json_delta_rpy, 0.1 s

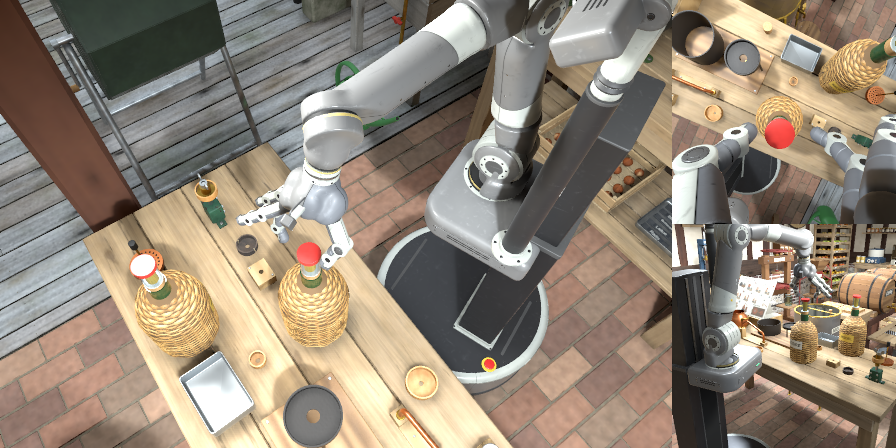R 253 494 378, 1 31 -95, 100 4 3, 72, tips 0 -49 176, 30 122 159, 0 47 178, -30 125 157. Base. Camera -60 836 1249, 29 -41 -86, -82 -57 0

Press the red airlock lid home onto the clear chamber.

{"arm": {"position": {"x": 3.6, "y": 0.8, "z": 2.6}, "rotation": {"roll": 3.0, "pitch": 0.2, "yaw": 2.3}}}
